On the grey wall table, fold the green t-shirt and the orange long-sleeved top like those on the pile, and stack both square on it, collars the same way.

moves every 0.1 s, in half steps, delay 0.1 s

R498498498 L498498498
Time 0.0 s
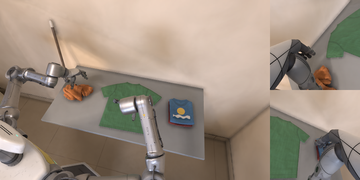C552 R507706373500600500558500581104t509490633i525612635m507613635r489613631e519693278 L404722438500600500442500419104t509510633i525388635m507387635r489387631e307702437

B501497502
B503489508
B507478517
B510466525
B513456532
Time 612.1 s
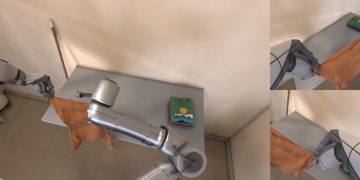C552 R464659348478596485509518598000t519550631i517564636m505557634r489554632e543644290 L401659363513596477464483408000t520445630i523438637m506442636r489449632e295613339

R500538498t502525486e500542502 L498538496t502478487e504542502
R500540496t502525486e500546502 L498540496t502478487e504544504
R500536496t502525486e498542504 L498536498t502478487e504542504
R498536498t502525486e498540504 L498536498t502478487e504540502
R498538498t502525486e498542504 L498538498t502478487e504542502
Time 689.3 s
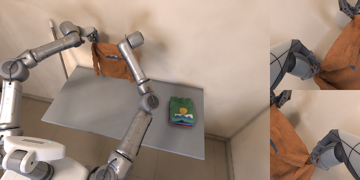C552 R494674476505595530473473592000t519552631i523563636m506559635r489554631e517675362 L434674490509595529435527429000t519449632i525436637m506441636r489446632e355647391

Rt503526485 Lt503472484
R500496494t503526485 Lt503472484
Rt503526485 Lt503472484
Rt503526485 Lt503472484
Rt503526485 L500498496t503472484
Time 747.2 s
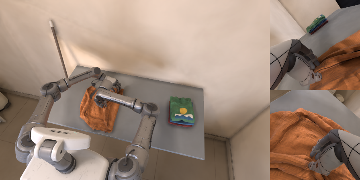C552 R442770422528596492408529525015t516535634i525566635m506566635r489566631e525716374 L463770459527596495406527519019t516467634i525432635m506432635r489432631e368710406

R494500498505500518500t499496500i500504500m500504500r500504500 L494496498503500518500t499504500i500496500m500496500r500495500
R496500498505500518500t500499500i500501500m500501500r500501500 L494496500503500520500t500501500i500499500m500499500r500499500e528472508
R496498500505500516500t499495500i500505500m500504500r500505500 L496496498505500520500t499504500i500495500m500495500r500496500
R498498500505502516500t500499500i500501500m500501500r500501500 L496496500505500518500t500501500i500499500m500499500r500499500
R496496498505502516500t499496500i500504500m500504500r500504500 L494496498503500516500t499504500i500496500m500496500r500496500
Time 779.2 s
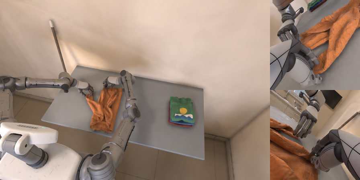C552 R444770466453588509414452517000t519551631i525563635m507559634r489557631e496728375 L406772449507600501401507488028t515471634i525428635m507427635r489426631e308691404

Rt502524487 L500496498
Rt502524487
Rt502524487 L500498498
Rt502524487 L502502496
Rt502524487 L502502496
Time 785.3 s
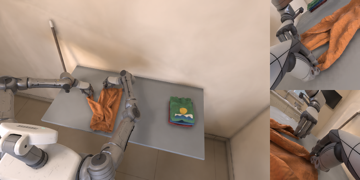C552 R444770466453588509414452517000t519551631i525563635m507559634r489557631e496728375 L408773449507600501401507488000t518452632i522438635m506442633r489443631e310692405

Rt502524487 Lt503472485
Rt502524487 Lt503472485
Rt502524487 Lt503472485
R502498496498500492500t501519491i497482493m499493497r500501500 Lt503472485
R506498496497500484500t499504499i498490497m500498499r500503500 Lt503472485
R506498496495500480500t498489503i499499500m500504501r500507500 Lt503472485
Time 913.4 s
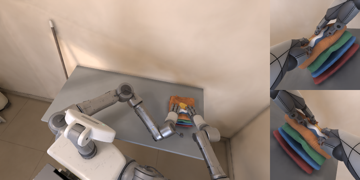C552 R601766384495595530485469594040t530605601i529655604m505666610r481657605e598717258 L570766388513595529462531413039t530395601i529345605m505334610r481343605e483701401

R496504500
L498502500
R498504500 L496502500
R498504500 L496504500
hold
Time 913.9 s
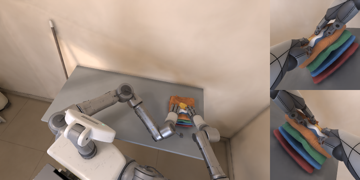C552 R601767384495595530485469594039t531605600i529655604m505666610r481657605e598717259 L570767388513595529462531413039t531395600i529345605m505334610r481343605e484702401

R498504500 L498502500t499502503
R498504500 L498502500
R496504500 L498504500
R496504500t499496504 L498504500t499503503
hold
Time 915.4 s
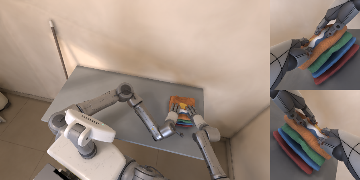C552 R601765384495595530485469594042t530603603i529655604m505666610r481657605e598717258 L570764388513595528462531413041t530397602i529345604m505334610r481343605e483701401

R496468500 L498470498t500499499
R496468500t500499500 L498470498t501497497
R496470500500502500500t500502499 L496470498t501497498
R496468500 L496468498
R498464498498500500500t501502498 L494464498498500502500e500474502
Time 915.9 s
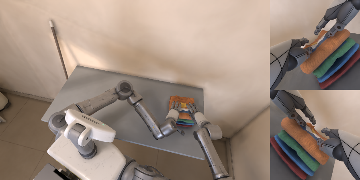C552 R600757384496595530486470594044t529601605i529655604m505666610r481657605e599712258 L570757388513595528462531413040t530396601i529345605m505334610r481343605e483698402

R500460498496500500500t501503496 L492460500
R500458498496500500500 L492458500496498502500t501498497
R500458498 L494458500t501497496
R502460498498500500500 L494460500498500502500
R506458498496500500500 L490460501496502502500t499503504
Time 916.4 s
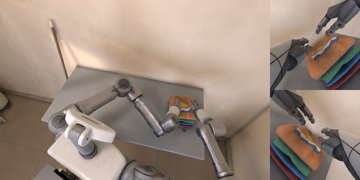C552 R601747384496596528486472595040t530604601i529655604m505666610r481657605e600707258 L569747388511596526463528412037t531393598i529345605m505334610r481343605e482691404

R510456503494498498500 L484458505496502502500t499503504e489466511
R514458505494496498500 L479458509494502502500e485446513
R518458505494496500500 L477458511494502502500e481444515
R520458505494498500500 L477458511494504504500
R520458505494498498500 L479458509494504504500
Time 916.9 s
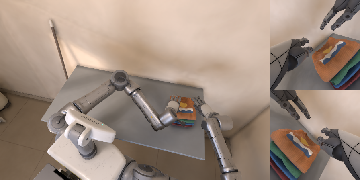C552 R606736385496597522483477596040t530604601i529655604m505666610r481657605e601701263 L564736390510597521460523411040t530395601i529345605m505334610r481343605e477679408

R518458505494496498500 L479458511494504504500
R516458505494496498500 L477458511
R518458505492498498500 L477458511496502502500
R518458503492498500500 L477458509494502504500
R518458505494496500500 L479460509494504504500
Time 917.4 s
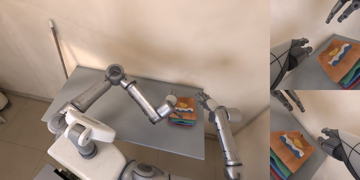C552 R612725386496599516480484597040t530604601i529655604m505666610r481657605e603697270 L559725392508599515457517411040t530395601i529345605m505334610r481343605e471674413

R518456505494496498500 L479458509494504504500e479478513
R512466503 L481468509e483480509
R504482500 L488482503
hold
hold
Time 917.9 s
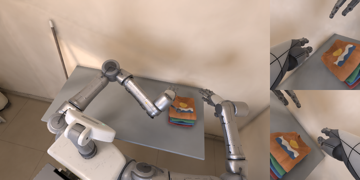C552 R615719387497599513478486597040t530604601i529655604m505666610r481657605e603695274 L556719394506599513455514412040t530395601i529345605m505334610r481343605e467670415

hold
R491492479 L485492479500502500500
R484484457500498500500 L472486458e502486494
R483480445502498500500 L467482448502502498500e501460486
R483480445502498500500 L467480446e501448480
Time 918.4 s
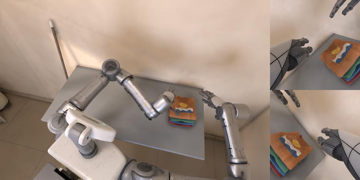C552 R613718381497599514477486596040t530604601i529655604m505666610r481657605e603693269 L553718389507599513454514412040t530395601i529345605m505334610r481343605e467668415

R483484447 L467482448502502500500e499440476
R485484449502498502500 L469484452e502448474
R485482449502498502500 L469484452500502500500e502454474
R485482447 L469484450500502500500e500446470
R485482447500498500500 L467482448502502500500e504452468
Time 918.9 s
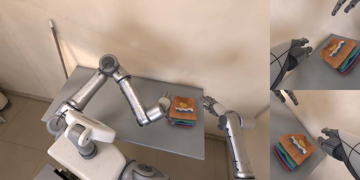C552 R610714367496599516476484596040t530604601i529655604m505666610r481657605e599685254 L546714375508599514453516413040t530395601i529345605m505334610r481343605e467654409

R485484449502498500500 L469482452502502500500e505470476
R490488469 L480490471
R495494490
hold
hold
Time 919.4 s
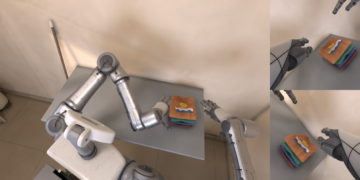C552 R608711359496599517475483595040t530604601i529655604m505666610r481657605e593675245 L541711368508599515452517414040t530395601i529345605m505334610r481343605e467646404

hold
Lt498509509i500505506m500503502r500501501
Lt491540529i499515516m501515513r502507507
L496498498t484577536i497531525m501531520r504518516
Lt482599523i497532522m501542520r506527519
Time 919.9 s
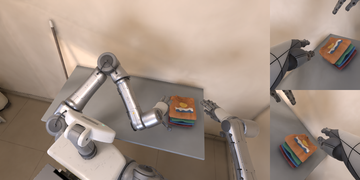C552 R608711359496599516475483595040t530604601i529655604m505666610r481657605e593675245 L541711368508599515452517414051t525416620i528354615m505343618r482347609e467646404

Li498522513m501535512r506535518
Li499515507m501523505r504525511
Lt497519496r502515505
Lm500504501
Ri500499501
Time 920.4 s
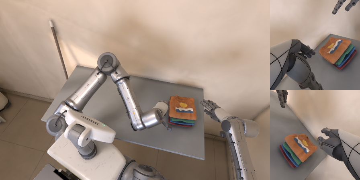C552 R608711359496599516475483595040t530604601i529655604m505666610r481657605e594675245 L541711367508599515452517414103t509506634i525387635m507387635r489386631e467646404

Rt498491510i499494507m500497503r500499501
Rt491460529i498485515m501488511r501493507
Rt484423536i497469525m501468521r504480517
Rt482401523i497469522m501464519r506473519
Rm501467513r506466518
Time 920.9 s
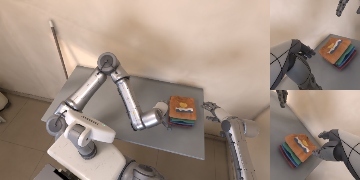C552 R608711359496599516475483595080t516536637i526628628m506637630r485639621e594675245 L541711368508599515452517414104t509510633i525388635m506387635r489387631e467646404

Ri499485507m501479506
Rt497481496m500486503r502485505
Rm500492501
hold
hold
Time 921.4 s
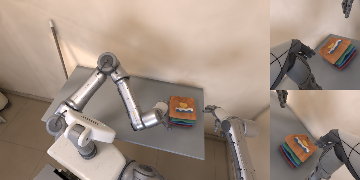C552 R608711359496599516475483595104t509490633i525612635m506613636r489613631e594675245 L541711368508599515452517414104t509510633i525388635m506387635r489387631e467646404

hold
hold
hold
hold
hold
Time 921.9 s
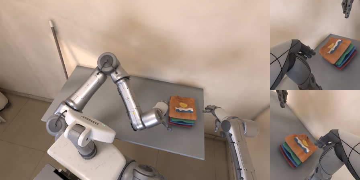C552 R608711359496599516475483595104t509490633i525612635m506613636r489613631e594675245 L541711368508599515452517414104t509510633i525388635m506387635r489387631e467646404

hold
hold
hold
hold
hold
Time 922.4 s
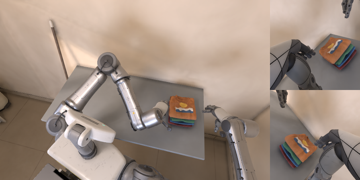C552 R608711359496599516475483595104t509490633i525612635m506613636r489613631e594675245 L541711368508599515452517414104t509510633i525388635m506387635r489387631e467646404

done
